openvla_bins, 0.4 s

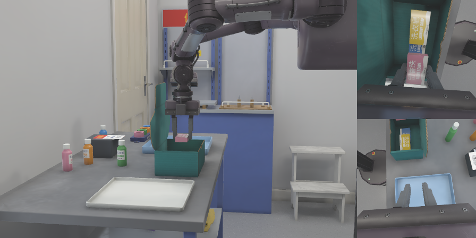R 17 -76 1762, -7 93 -37, -99 -2 15, 26. L 14 57 1450, 0 99 14, 99 2 -16, 41. Base. Camera 388, -1 -99 -14

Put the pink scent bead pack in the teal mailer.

128 128 128 128 128 128 60 129 170 137 128 128 128 85 128 128 128
